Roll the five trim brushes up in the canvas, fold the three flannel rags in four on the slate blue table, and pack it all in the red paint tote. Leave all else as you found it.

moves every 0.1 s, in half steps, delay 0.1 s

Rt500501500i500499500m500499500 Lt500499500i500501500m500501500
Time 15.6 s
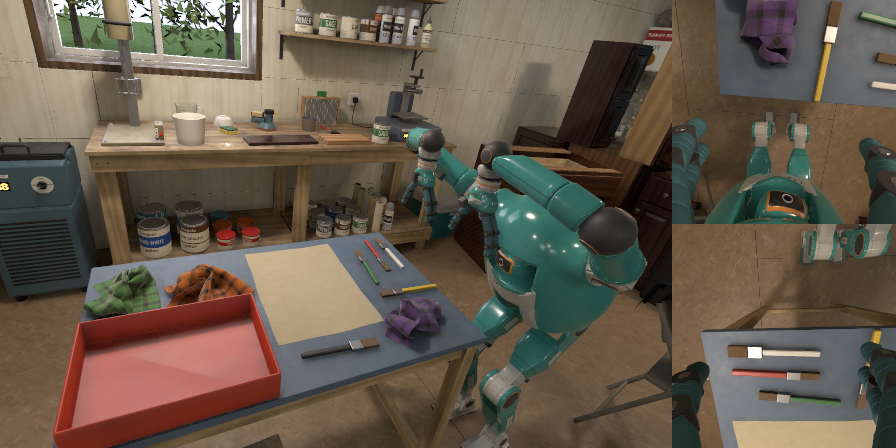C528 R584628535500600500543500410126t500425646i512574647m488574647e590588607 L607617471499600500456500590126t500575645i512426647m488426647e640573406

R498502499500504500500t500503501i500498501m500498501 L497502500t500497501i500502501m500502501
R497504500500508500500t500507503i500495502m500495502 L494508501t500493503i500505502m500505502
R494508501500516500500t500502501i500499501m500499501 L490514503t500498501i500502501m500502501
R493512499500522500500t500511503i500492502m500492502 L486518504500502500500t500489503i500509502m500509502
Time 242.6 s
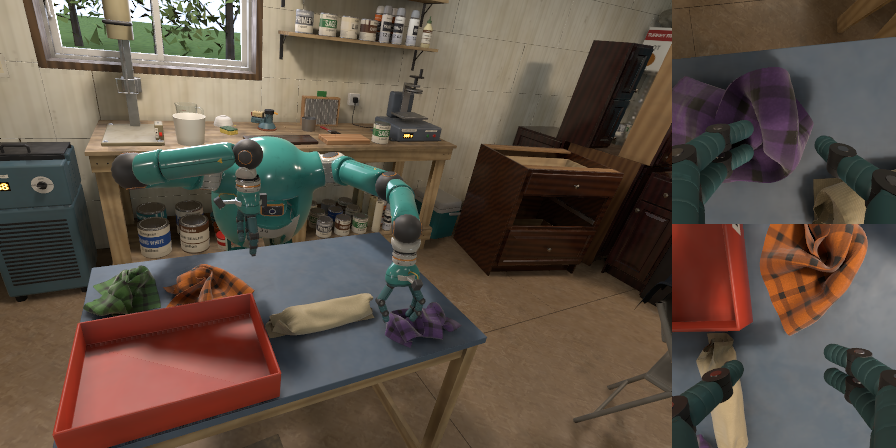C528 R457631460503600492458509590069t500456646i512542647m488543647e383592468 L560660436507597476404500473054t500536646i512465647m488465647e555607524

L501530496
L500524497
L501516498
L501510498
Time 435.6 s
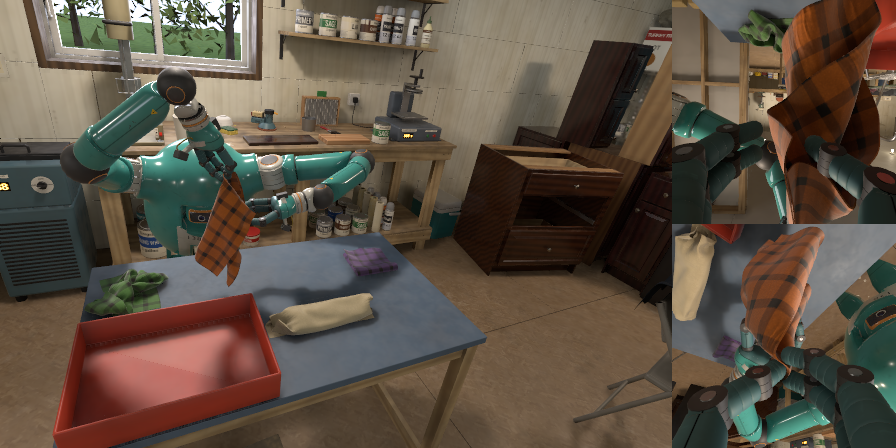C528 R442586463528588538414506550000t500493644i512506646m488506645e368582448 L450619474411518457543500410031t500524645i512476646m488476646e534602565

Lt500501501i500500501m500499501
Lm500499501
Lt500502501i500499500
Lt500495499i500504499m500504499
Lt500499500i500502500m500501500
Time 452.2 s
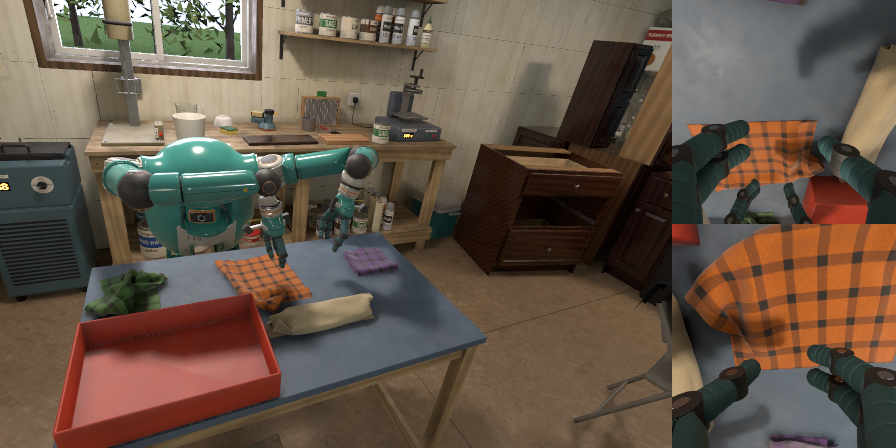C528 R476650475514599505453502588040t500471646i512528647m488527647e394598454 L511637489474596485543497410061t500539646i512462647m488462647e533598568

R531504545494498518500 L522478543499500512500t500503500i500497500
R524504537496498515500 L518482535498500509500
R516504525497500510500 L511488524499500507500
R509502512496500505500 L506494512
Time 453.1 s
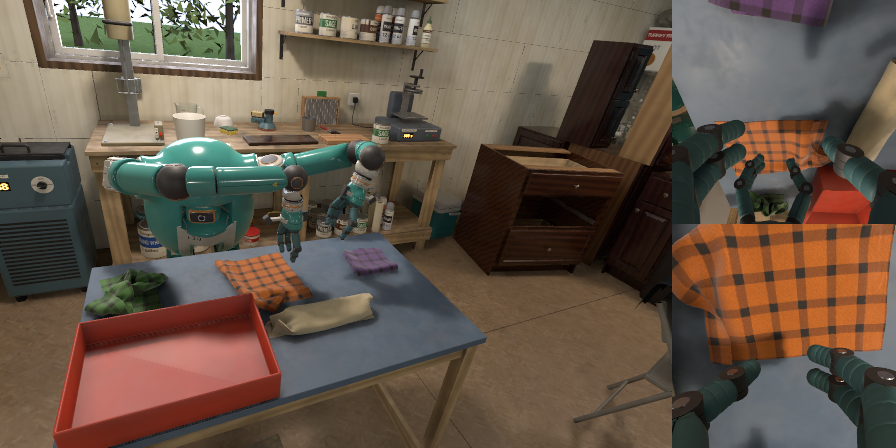C528 R482651484500600500452500588040t500471646i512528647m488527647e409597469 L515633498466593483543500410067t500543646i512459647m488459647e532597579

R501518498500498500500
R503530500
R504538501500498500500t500501500i500499500
R504542501500498500500
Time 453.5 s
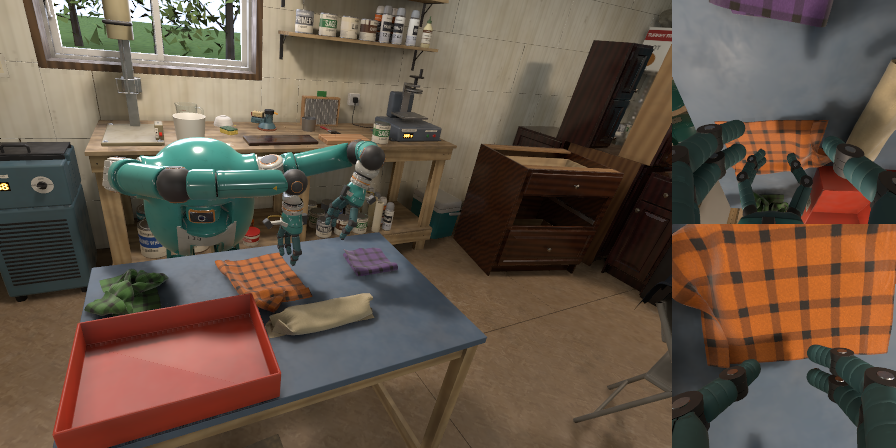C528 R482655484500600500451500587040t500471646i512528647m488527647e410599468 L515633498466593483544500410067t500543646i512459647m488459647e532597579

R503542500500498500500e506516499
R503542500
R503540500500498500500
R503534500
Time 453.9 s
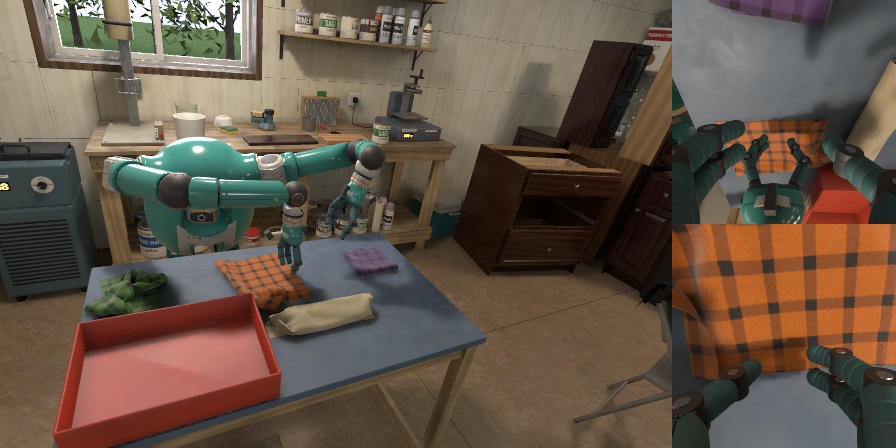C528 R483664484500600500450500587038t500472646i512527647m488527647e410603468 L515632498466593483543500410067t500543646i512459647m488459647e532596579

R503522500
R502512501
R500504500
hold
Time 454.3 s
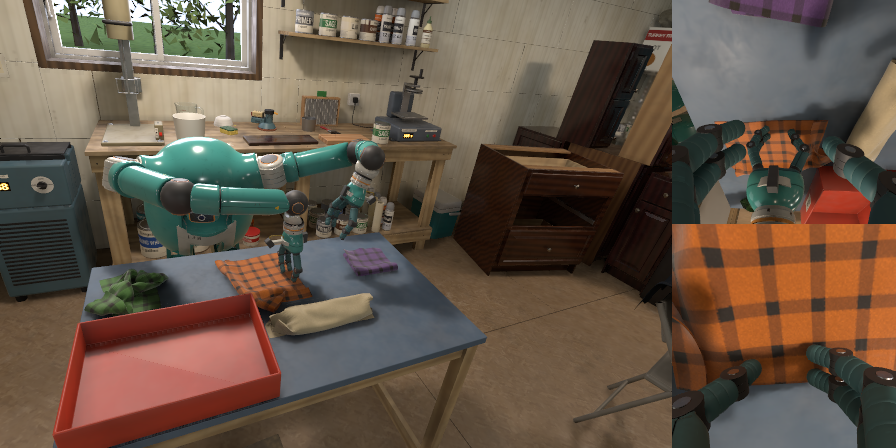C528 R483669484499600500450500586038t500472646i512527647m488527647e411606468 L515633498466593483543500410067t500543646i512459647m488459647e532596579

hold
R500502500
hold
R500502500
hold
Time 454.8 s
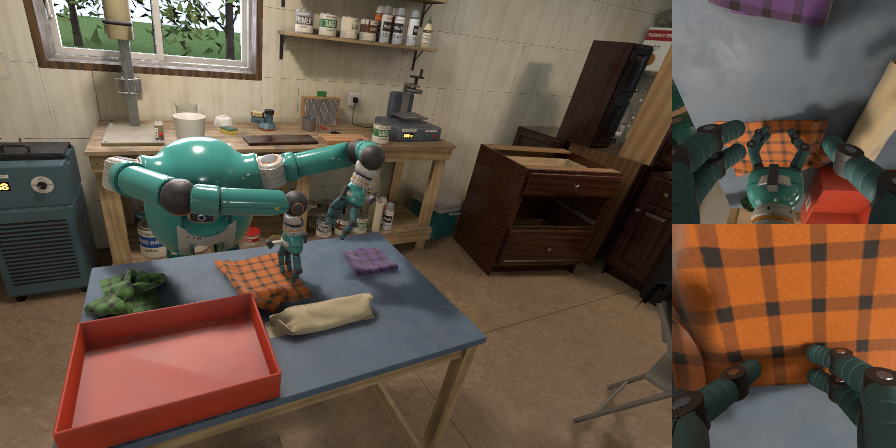C528 R483670484500600500450500586038t500472646i512527647m488527647e411607468 L515633498466593483543500410067t500543646i512459647m488459647e532596579

hold
hold
R500502500
hold
R500502500
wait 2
R500502500m500499500
R500504500
hold
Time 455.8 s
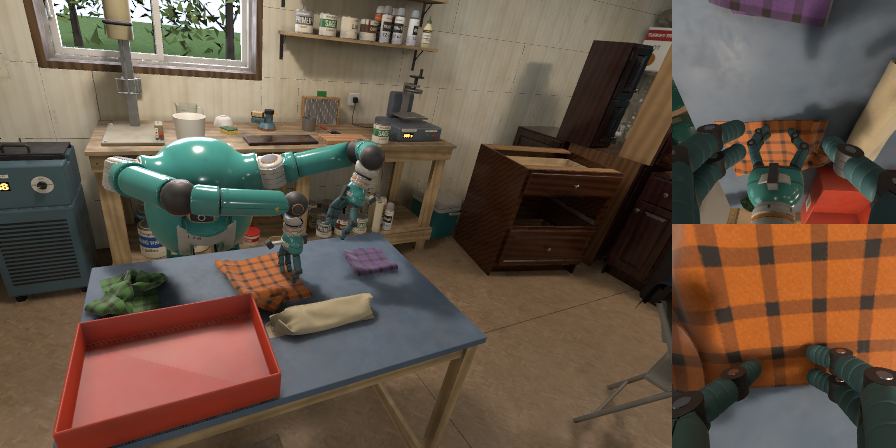C528 R483670484500600500450500586038t500472646i512527647m488527647e411607467 L515633498466593483544500410067t500543646i512459647m488459647e532596579

hold
Rt500504499i500497499m500497499
Rt500510497i500493498m500493498
Rt500515495i500489497m500489497
Ri500490498
Rt500513496i500489497m500489498
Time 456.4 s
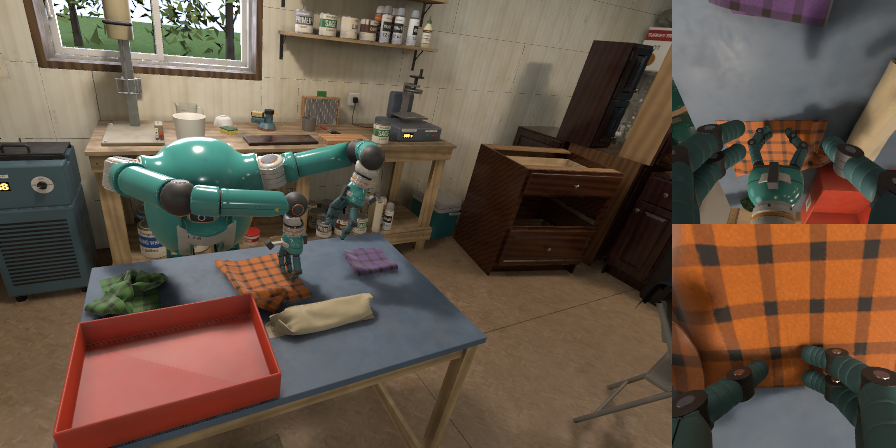C528 R483671484500600500450499586023t500481643i512521645m488521645e411607467 L515633498466593483544500410067t500543646i512459647m488459647e532596579

Rt500492503i500505502m500504502
Rt500492504i500504502m500505502
Rt500491504i500505503m500505503
Rt500499501i500501501m500501501
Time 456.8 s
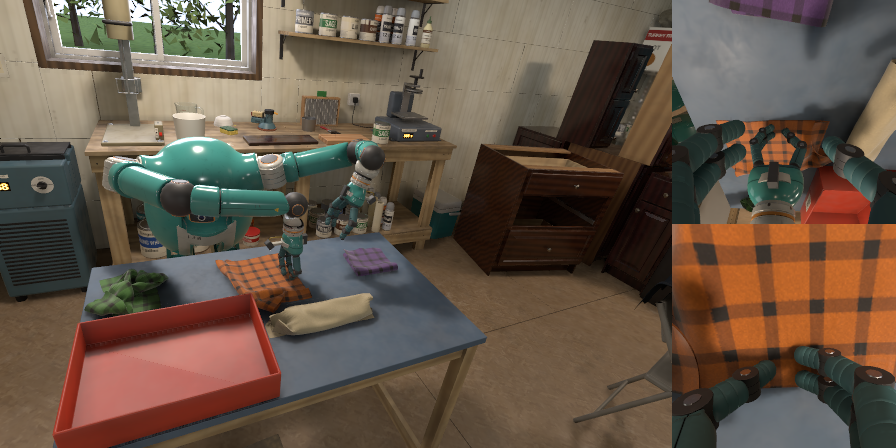C528 R483671484500600500450500586019t500482644i512518645m488518645e411607467 L515633498466593483544500410067t500543646i512459647m488459647e532596579

Rt500509497i500494498m500494498
Rt500518493i500487495m500487496
Rt500520491i500484494m500485494
Rt500512495i500490497m500490497
